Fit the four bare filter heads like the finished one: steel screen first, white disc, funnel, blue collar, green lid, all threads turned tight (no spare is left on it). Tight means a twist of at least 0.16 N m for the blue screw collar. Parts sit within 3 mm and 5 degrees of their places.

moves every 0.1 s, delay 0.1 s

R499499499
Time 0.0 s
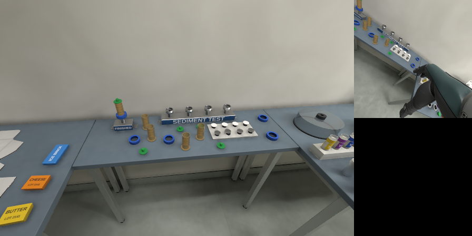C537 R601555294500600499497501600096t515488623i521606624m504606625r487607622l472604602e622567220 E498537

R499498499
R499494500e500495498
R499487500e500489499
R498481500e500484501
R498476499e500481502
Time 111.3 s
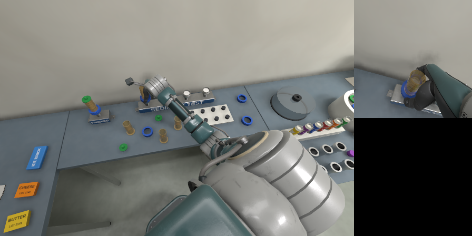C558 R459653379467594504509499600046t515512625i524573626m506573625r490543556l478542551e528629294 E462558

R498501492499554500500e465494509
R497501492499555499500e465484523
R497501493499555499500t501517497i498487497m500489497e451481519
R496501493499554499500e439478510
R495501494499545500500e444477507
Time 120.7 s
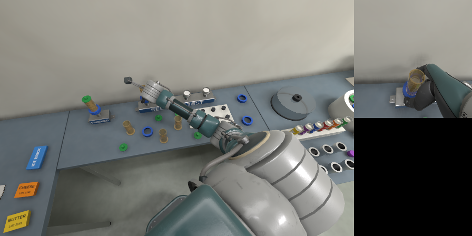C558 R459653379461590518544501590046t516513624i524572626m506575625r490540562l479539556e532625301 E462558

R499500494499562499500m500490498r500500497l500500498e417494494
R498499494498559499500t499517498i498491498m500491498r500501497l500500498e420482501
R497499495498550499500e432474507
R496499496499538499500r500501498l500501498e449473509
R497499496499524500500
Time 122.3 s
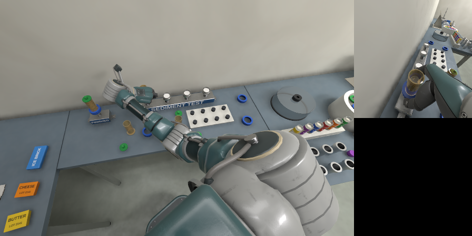C558 R460653379484591539593501538051t515509625i524575626m506577626r490542556l478541551e513624300 E462558

R501500501501439500500t500498500i500509499m500506499r500497503l501498503e580502509
R500499502501438500500t500501500i500506499m500503499r500499506l501498505
R499499502501439500500t500504500r500500504
R498498502501445501500t500504500r500500503e554468529
R497498502500451501500r500500502l500500502
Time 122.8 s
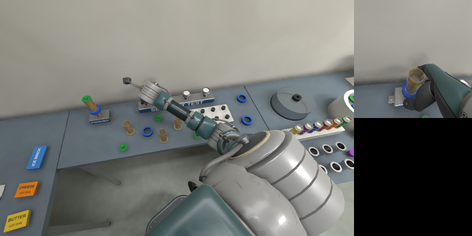C558 R459653378459591504509500600058t515509624i524582625m506582625r490540562l479539556e548617308 E462558

R498498502500456501500r500500502
R498498503500461501500r500500502l500500502
R499498503500469501500t500501500r500500502
R499498503500480501500l500500502
R499498501500489501500
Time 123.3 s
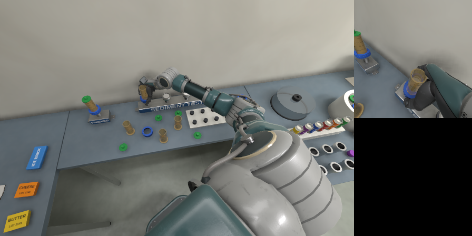C558 R458654378466591476443500582056t515511624i524582625m506582625r490540565l478539559e553604320 E462558

R499498499500495501500
R500499499
Rt500501500
hold
Ri500495500m500496500
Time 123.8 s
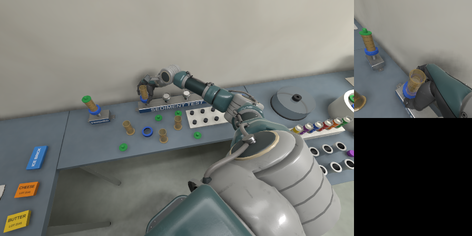C558 R458653379467590473438500578056t515511624i524582625m506582625r490540566l478539560e553604320 E462558

R500499499500501500500t500501500m500495500
Rt500501500i500495500
Rt500501500i500495500m500496500
R500499499500504500500t500501500m500496500
R501499498500514499500t500501500i500496500m500496500
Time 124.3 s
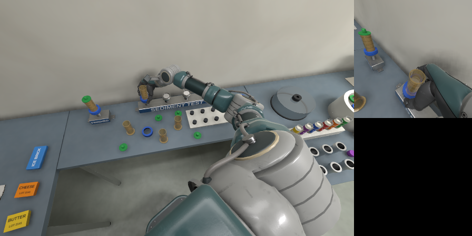C558 R458653379466590474440500580049t515511624i524574625m506576625r490540566l478539560e553604320 E462558

R502499497500524499500t500501500i500496500m500501500
R502499496500533500500t500502500i500501500m500499500
R502500496500538500500t500509499i499497499m500496499r500500499l501500499
R503500496500542500500t501515498i499494499m500492498r500500497l501500497
R502500496499551500500t501517498i499491499m499490498
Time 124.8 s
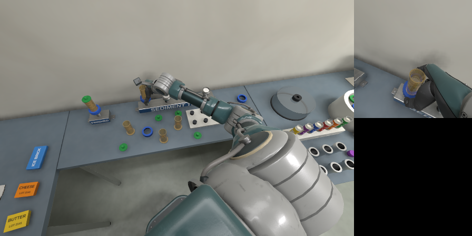C558 R458653378458591497493500600047t515514624i524574625m507577625r490540564l479539559e551614311 E462558

R502499496499559500500r500500497l501500497
R502499496499562499500t500517498i499490499m499489498r500500497l501500497
R501500496499562499500m500489497r500500497e422509487
R499500496499562499500t500519497r500500497l500500498e418494496
R498499496499559499500i498493498m500491498r500500497l500500498e421482502
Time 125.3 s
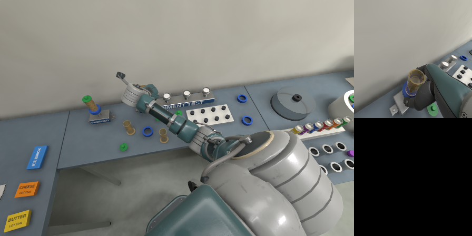C558 R460653379477590536585501552046t515512624i524572626m507574625r491540560l479539554e516624301 E462558

R498499496499550499500
R498499497500537499500m500492498r499501498l500501498
R499499498500523500500
R500499498500512500500
R500499498500505500500r500502499l500501499
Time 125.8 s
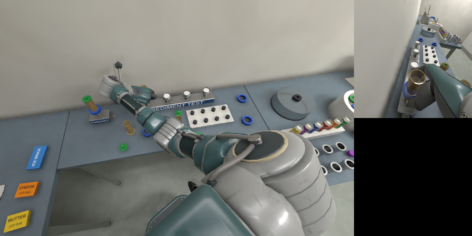C558 R460653379502591542600500495046t515513624i524572625m507575625r490540557l479540552e494614303 E462558

hold
hold
Rt501512499i500495500m500494499
R500499499500497500500t500503500i500499500m500499500r500499500
R501499499500487500500t500499500i500501500m500501500
R502499499500474500500t500499500i499501500m500501500
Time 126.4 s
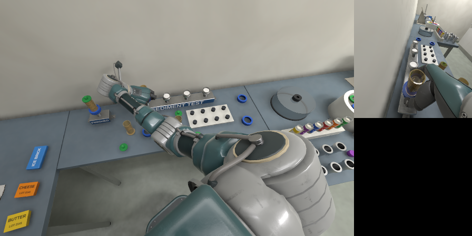C558 R460653379501591542600500497047t515512624i524573626m507576626r490541556l478541551e496615303 E462558

R503500500501459501500t500498500i500502500m500502500e554526494
R503500501501447501500t499498500i500502500m500503500
R503500501501440500500t499496500i500504500m500504500
R501499501501438500500e580501508
R500499501501438500500
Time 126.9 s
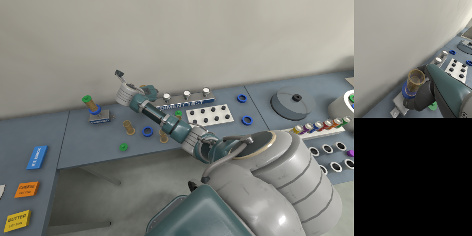C558 R460653379469591528568500574056t515508625i524577626m507580626r490541556l478541551e530624302 E462558

R499498502501439501500t500501500i500504500m500502500r500500503l500499501e569475524
R498498502501445501500t500504500r500499503l501498505
R497497502501451501500r500499507
R496498502500455501500t500503500
R498498503500461501500t500502500l500500502
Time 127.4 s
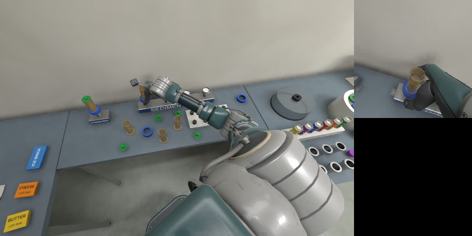C558 R458654378460591489475501597057t515510625i524581626m507582626r490540562l479539556e553609315 E462558

R499497504501469502500r500500502l500500502
R499497502501479502500r500500502
R499497501500489501500l500500502
R499498499500496500500t500501500
R500499499500499500500
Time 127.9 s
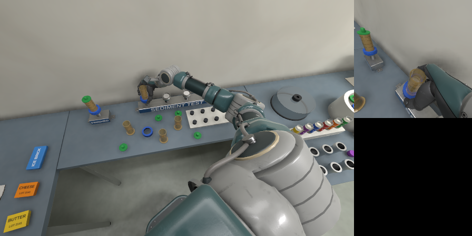C558 R458654379467591474438500578056t515511625i524581626m507582626r490540565l479539559e553603321 E462558

hold
hold
Rt500504500i500496500m500495500r500500501
R499498499500501500500t500500499i500495500m500494500
Rt500499500i500495500m500494500
